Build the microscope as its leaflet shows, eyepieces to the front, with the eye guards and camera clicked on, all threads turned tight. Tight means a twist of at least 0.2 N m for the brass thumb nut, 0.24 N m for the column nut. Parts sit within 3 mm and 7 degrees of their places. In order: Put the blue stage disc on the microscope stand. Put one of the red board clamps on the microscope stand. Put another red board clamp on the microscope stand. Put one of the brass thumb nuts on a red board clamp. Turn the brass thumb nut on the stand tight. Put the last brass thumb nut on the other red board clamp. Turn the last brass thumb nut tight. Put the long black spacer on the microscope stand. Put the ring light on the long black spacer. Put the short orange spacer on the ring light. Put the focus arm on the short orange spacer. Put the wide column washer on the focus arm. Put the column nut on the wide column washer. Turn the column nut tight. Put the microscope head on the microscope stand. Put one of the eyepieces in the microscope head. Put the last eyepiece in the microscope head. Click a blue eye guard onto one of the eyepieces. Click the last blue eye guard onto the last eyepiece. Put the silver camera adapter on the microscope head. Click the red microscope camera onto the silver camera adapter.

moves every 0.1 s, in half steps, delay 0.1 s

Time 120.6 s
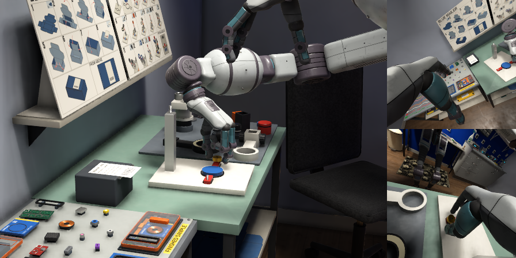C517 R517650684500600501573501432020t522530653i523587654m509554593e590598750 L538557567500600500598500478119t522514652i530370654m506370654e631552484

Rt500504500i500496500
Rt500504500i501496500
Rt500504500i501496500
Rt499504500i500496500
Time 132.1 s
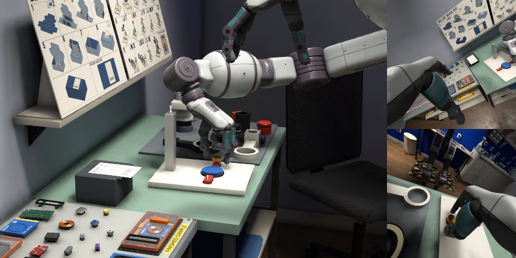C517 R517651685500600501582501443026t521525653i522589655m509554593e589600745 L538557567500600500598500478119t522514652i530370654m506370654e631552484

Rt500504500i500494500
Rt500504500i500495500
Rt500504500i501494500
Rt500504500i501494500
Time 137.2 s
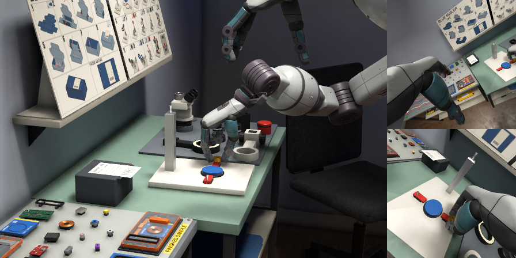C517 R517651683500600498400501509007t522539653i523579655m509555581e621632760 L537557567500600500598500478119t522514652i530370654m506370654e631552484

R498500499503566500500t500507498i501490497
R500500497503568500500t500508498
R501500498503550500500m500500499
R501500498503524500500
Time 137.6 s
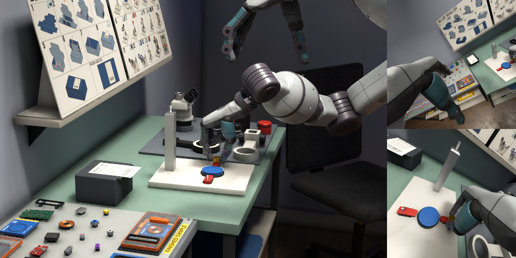C517 R516651683499600498415501553007t522539653i523578655m509556579e617637748 L537557567500600500598499478119t522514652i530370654m506370654e631552484

Ri502490497
R503498500501500498500
Re511524471
Rt500504499i500495499e523548440
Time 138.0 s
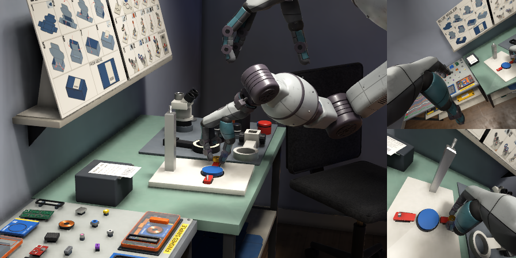C517 R517651683499600499418500558007t522539653i524578655m509556579e616638744 L537557567500600500598500478119t522514652i530370654m506370654e631552484

Rt499500500i499500500e531558423
Rt500499500i499500500e522538442
Rt500499500i500500499
Rt500499500i500500499
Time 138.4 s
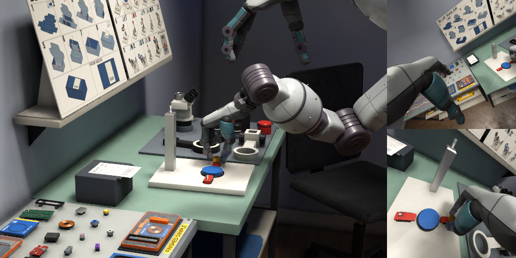C517 R517651683500600498418501558009t522539653i523581655m509556579e621647732 L537557567500600500598500478119t522514652i530370654m506370654e631552484

Rt500498500i500501500
Rt500494500i499504500m500500502
Rt500490500i499509500m500499507
Rt500488501i499511500m500498509
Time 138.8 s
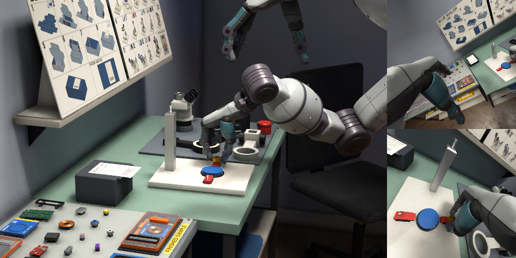C517 R517651683500600499418500557015t521534653i523584655m509556580e621647731 L538557567500600500598500478119t522514652i530370654m506370654e632552484

Rt500488500i499510500m500499509
Rt500492500m500500507
hold
hold
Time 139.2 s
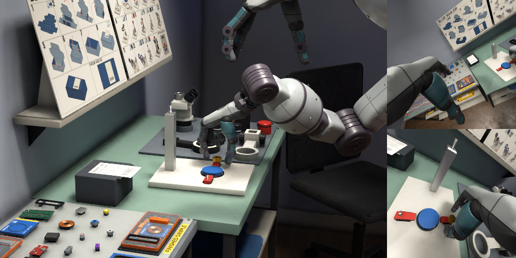C517 R517651683500600499418500557032t521522653i522595655m509554591e621647731 L538557567500600500598500478119t522514652i530370654m506370654e632552484

Rm500500501
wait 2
Rt500501500
Rt500504500i500496500
Rt500505500i500495500
Ri500495500
Rt500504500i501495500
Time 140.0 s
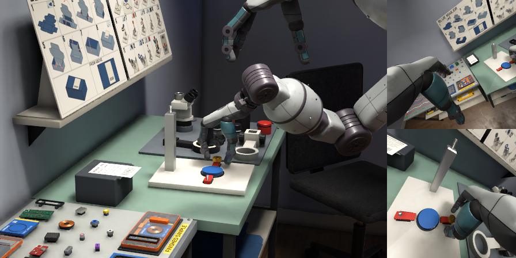C517 R517651683500600499418500557028t521524653i522592655m509554592e621647731 L538557567500600500598500478119t522514652i530370654m506370654e632552484

Rt500503500i501495500
Rt500504500i501495500
Rt500504500i500495500
Rt500504500i500496500
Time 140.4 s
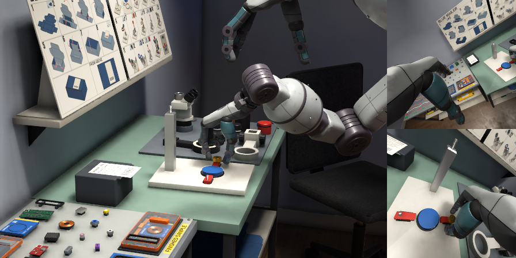C517 R517651683500600499418500557021t522528653i523586655m509554592e621647731 L538557567500600500598500478119t522514652i530370654m506370654e632552484

Rt500504500i500495500
Rt500504500i501495500
Rt500504500i501495500
Rt500504500i500501500
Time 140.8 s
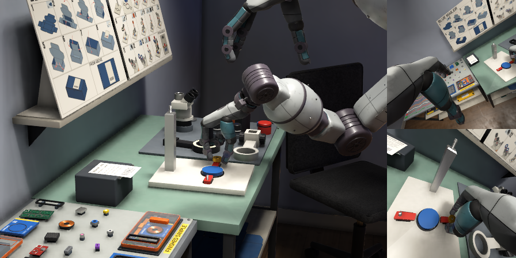C517 R517651683500600499418500557014t522533653i523581655m509554592e621647731 L538557567500600500598500478119t522514652i530370654m506370654e632552484

Rt500504500
Rt500504500
Rt500504500
Rt500504500
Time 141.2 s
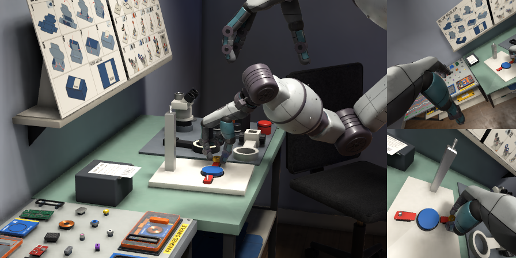C517 R517651683500600499418500557010t522537653i523582655m509554592e621647731 L538557567500600500598500478119t522514652i530370654m506370654e632552484

Rt500504500
Rt499500500i500498500
Rt500503499i501495499m500500499
Rm500500496
Rt500504499
Ri500496499m500500496
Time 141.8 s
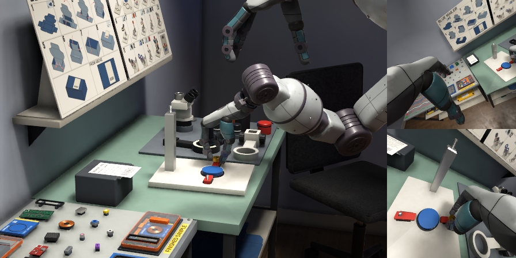C517 R517651683500600499418501557007t522540653i524581655m509554590e621647731 L537557567500600500598500478119t522514652i530370654m506370654e632552484

Rm500500497
Rm500500497
hold
hold
hold
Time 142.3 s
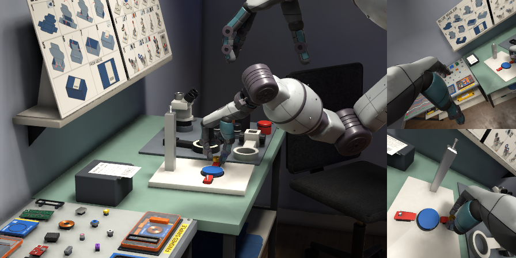C517 R517651683500600499418501557007t522540653i523581655m509555586e621647731 L537557567500600500598500478119t522514652i530370654m506370654e632552484

hold
hold
Rt500505499m500500499
hold
Ri500496499m500500498
Ri500495499
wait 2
Rt501506499i501494499m500500501
Rt500498500i500502500m500500503
Rt499495500i500505500m500500504
Rt495496500i505504500m500500504
Rt488501500i511500500
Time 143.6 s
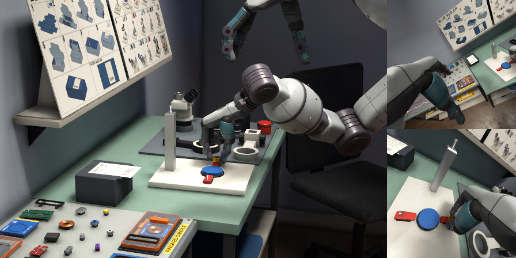C517 R517651683500600499418501557009t522539653i523583655m509554586e621647731 L538557567500600500598500478119t522514652i530370654m506370654e632552484

Rt484506500i515494500m500500502
Rt486509500i512492500m500501502
Rt494509499i505492499
Rt503509500i499492499m500500502
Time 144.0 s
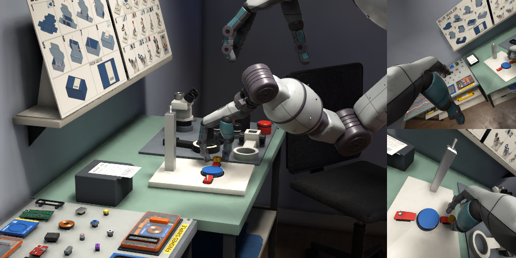C517 R517651683500600499418501557005t505542654i539579655m509555589e621647731 L538557567500600500598500478119t522514652i530370654m506370654e632552484

Rt508510499i496491498
Rt510508500i496494499
Ri497497499m500500501
Rt509506499i497499499
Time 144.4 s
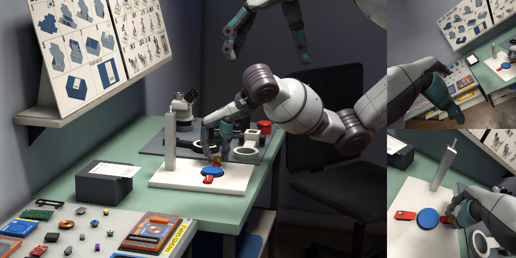C517 R517651683500600499418501557000t506545654i537571654m509555591e621647731 L538557567500600500598500478119t522514652i530370654m506370654e632552484

Rt510506499i496499499
Rt511506498i495499499m500500501
Rt512506498i494499499
Rt511507498i493497499
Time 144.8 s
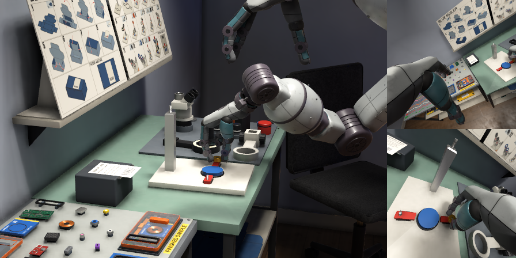C517 R517651683500600499418501557002t510543654i533575654m509555592e621647731 L538557567500600500598500478119t522514652i530370654m506370654e632552484

Rt511508498i494496499
Rt509509497i495495498
Rt504500499i496502500
Rt501497500i498504500
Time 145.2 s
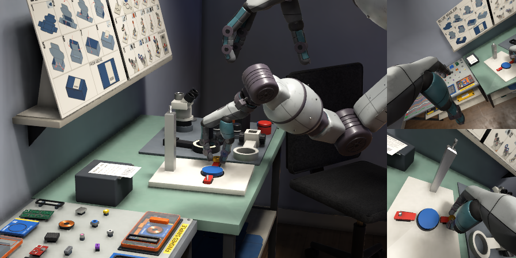C517 R517651683500600499418500557006t520541654i525579655m509555592e621647731 L538557567500600500598500478119t522514652i530370654m506370654e632552484

Rt501496500i500505500
Rt498497500i503504500
Rt491500500i509501500
Rt485505500i514496500
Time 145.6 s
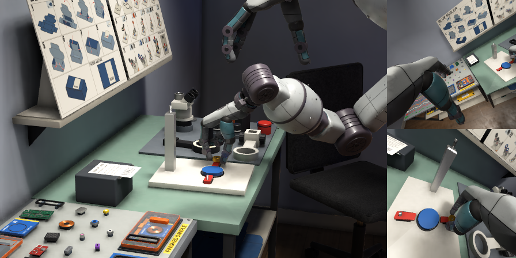C517 R517651683500600499418500557011t522537654i523584655m509555592e621647731 L538557567500600500598500478119t522514652i530370654m506370654e632552484

Rt485508500i514492500
Rt491509499i508491499
Rt500509499i501492499
Rt506510499i496491498
